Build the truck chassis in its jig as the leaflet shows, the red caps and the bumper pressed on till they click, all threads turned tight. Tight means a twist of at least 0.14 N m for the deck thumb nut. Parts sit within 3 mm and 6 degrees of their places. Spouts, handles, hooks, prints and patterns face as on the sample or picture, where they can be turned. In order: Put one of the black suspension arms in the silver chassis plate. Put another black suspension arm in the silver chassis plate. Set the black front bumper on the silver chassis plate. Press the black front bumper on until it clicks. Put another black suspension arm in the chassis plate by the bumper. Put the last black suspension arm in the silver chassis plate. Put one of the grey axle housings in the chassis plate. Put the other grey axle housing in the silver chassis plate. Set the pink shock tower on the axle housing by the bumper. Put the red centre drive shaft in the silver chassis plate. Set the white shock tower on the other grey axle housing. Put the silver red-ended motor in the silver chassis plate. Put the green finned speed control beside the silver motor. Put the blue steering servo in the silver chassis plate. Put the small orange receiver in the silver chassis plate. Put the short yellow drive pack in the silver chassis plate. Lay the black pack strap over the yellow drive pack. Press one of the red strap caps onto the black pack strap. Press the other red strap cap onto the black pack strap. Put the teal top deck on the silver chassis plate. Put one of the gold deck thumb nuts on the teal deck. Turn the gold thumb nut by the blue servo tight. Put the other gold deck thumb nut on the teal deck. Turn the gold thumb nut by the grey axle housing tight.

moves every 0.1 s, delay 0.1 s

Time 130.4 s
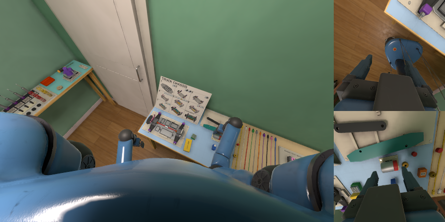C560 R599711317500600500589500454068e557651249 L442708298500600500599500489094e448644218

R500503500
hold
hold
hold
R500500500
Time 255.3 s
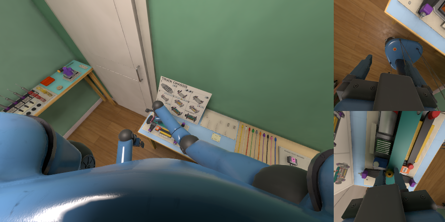C560 R484711348500600500507500400028e526637282 L442708298500600500599500489094e449644218

R500500500500442500500
R500500500500442500500
R500500500500443500500
R500500499500442500500
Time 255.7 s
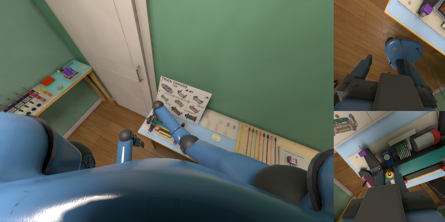C560 R484711348500600500582500443028e526637282 L442708298500600500599500489094e449644218

R500500499500442500500
R500500500500442500500
R500499501500443500500
R500499500500443500500
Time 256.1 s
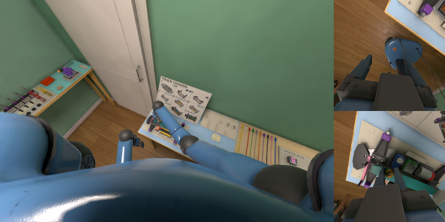C560 R484712348500600500596500528028e526637282 L442708298500600500599500489094e449644218

R500500500500442499500
R500500500500442499500
R500499500500442500500
R500500499500443500500
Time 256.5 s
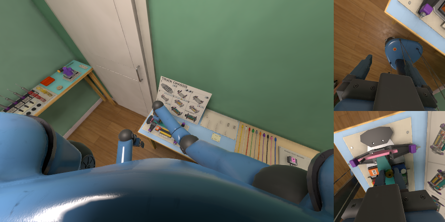C560 R484711348500600500539500592028e526637282 L442708298500600500599500489094e449644218

R500500499500442500500
R500500500500442500500
R500500500500443500500
R500500500500443500500
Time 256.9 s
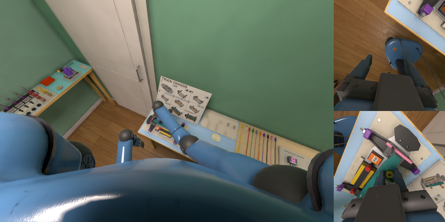C560 R484711348500600500453500588028e526637282 L442708298500600500599500489094e449644218

R500499500500442500500
R500499500500442500500
R500500500500444500472
R500500500500453500500
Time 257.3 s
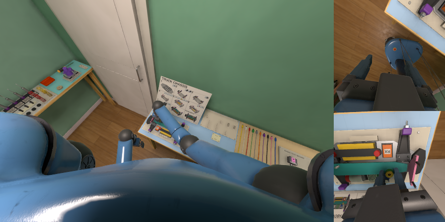C560 R484711348500600500402500519028e526637282 L442708298500600500599500489094e449644218

R500500500500466500500
R500500500500483500500
R500500500500499500500
R500500500500514500500
